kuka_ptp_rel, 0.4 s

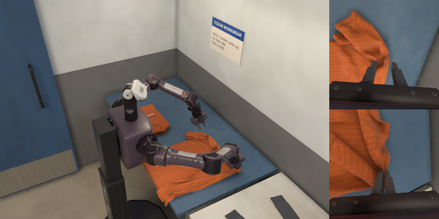R joints 98 50 -121 85 -37 -3 40, 644 -280 849, 47 15 -87, 88 -9 47, 3. L joints 106 23 -116 83 -59 0 61, 627 103 913, 35 -5 -94, 94 1 34, 33. Torso joints 692. Base. Camera -373 -1196 2237, 38 72 -58, 88 -48 -1

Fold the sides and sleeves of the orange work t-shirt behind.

R: GRIP(0.7)
L: PTP_REL {A1 -0.95, A2 -0.94, A3 -0.31, A4 0.44, A5 0.92, A6 -2.70, A7 0.98}
